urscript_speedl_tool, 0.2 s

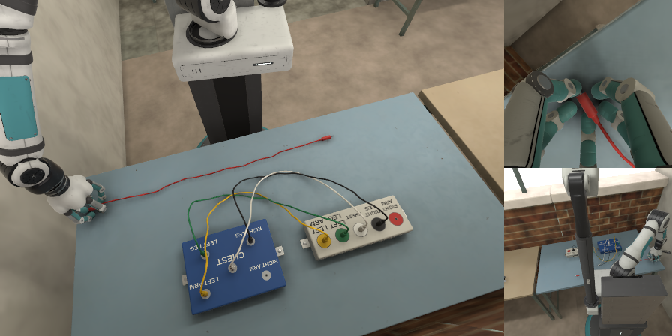R -506 687 238, -3 100 -2, 95 4 30, 28, tips 0 -26 146, 19 -6 147, 12 16 146, -12 17 146, -20 -7 146. Base. Camera 1522, -5 89 46, 100 5 0

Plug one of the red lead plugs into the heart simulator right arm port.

speedl(in_tool([0.000, 0.000, 0.000, 0.00, 0.00, 0.00]), a=5)
rq_move(212)
set_thumb([0.000, 0.000, 0.000])
set_index([-0.013, 0.004, 0.000])
set_middle([-0.005, -0.012, 0.000])
set_ring([-0.013, 0.014, 0.001])
set_little([0.011, 0.006, 0.000])
set_base([0.000, 0.000, 0.00])
